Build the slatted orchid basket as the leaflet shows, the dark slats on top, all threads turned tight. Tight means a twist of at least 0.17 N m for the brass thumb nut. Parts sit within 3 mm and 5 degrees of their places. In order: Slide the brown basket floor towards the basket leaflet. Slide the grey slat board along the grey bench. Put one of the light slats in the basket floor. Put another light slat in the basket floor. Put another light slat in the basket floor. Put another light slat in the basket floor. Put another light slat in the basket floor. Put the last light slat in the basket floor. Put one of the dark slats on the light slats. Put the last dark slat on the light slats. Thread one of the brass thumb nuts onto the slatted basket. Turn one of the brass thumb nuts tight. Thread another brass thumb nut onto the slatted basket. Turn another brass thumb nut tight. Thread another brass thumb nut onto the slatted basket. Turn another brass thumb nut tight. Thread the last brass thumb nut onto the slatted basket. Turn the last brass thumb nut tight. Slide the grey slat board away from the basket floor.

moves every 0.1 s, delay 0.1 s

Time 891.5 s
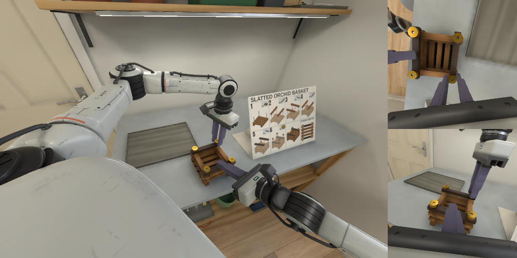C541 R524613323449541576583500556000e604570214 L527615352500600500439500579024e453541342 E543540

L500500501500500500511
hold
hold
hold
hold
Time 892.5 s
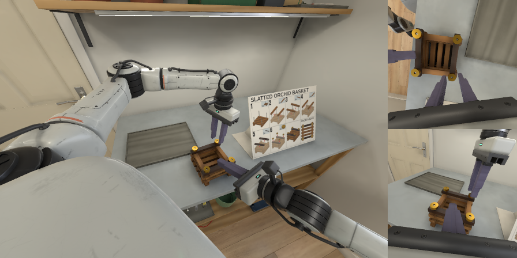C541 R525609322449542575583500556000e605568214 L526610352500600500436500577035e452539342 E543540

R522477468 L466493493500470500500
R525479463500500500540 L455498491500460500500e457498494
R526480461500500500540 L448500489500454501500e451500490
R524481463500499500540 L445500487499450500500e448503485
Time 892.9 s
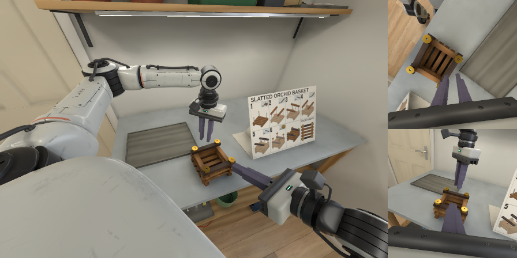C541 R535599307450542576583500555000e613557200 L510607349500600501407500537021e438538340 E543540

R519485471500499501540 L443501487499448500500
R513490480500500501528e503467479 L442501488499448501500
R507495490e501479490 L442500488499448501500
Re500492498 L443500488500448501500
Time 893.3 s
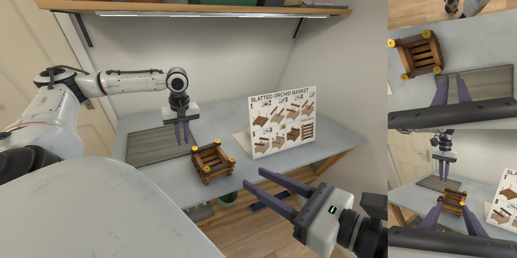C541 R542592296450542576583500555059e617542186 L485607344501600500408501461021e414540332 E543540

L443500488500449501500
L443501488499449501500
L442501488499448501500
L444503488499450501500e465515448
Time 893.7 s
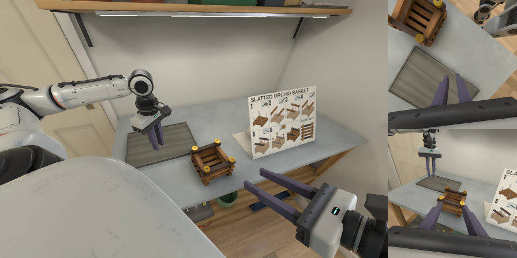C541 R542592296449542576583500556059e616541185 L460607339500600500462501408021e393546314 E543540

L451513490500456500500e475516451
L460525492500464501500
L473536494499476501500
L485541496499486501500
